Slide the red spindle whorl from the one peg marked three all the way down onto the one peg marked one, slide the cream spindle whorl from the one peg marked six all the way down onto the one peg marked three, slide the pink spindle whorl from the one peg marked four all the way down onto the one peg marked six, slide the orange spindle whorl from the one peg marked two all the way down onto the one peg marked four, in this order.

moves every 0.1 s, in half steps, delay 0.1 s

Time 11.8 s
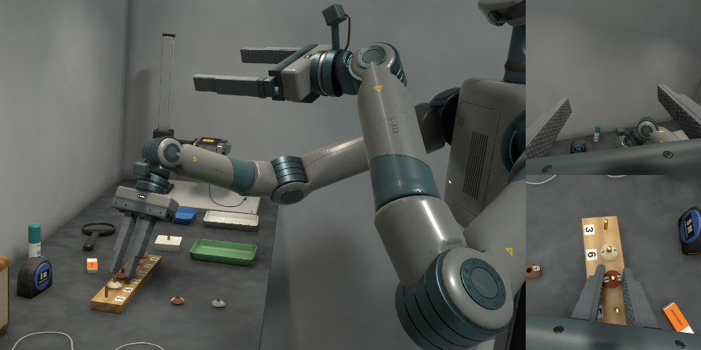C513 R440623532481586452407500537025e525583607 L484513499415507552547468582128e560565405

hold
R501498502
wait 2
R501498502500500500517
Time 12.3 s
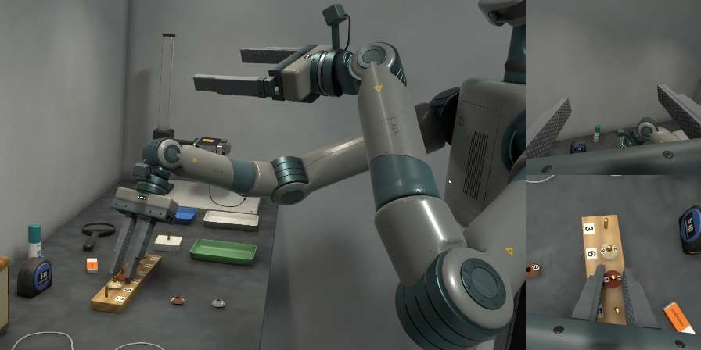C513 R440623532480586452407500537025e525583607 L484513499415507552547468582128e560565405

hold
hold
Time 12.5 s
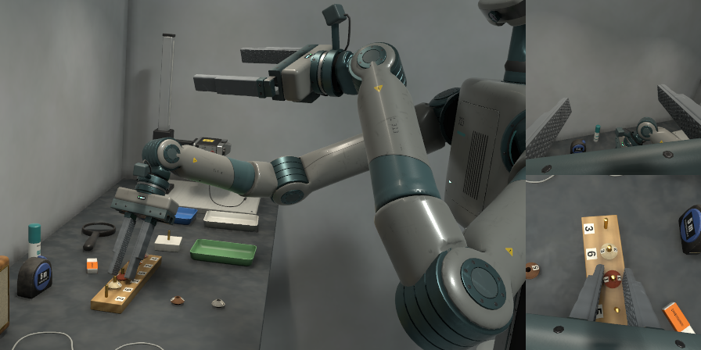C513 R440623532480586452407500537042e525583607 L484513499415507552547468582128e560565405

hold
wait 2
R504486502
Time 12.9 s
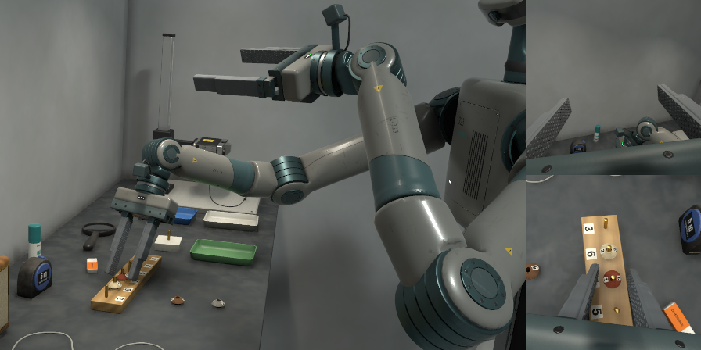C513 R440623532481586452407500537042e525583607 L484513499415507552547468582128e560565405

R504472502
R502446499
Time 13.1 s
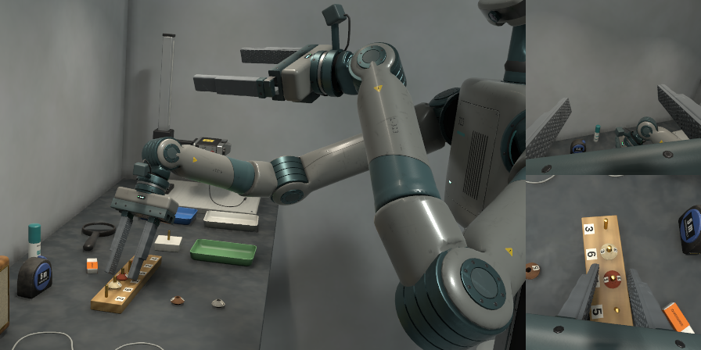C513 R440622532481586452407500537042e525583607 L484513499415507552547468582128e560565405

R501432492
R497446468
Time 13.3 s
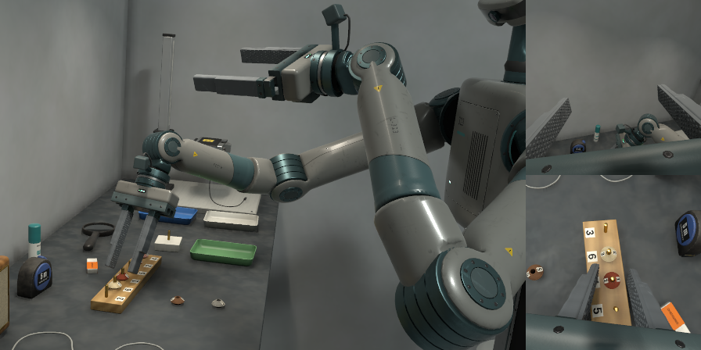C513 R440618532480586452407500537042e524582607 L484513499415507552547468582128e560565405

R496474445
R495498440
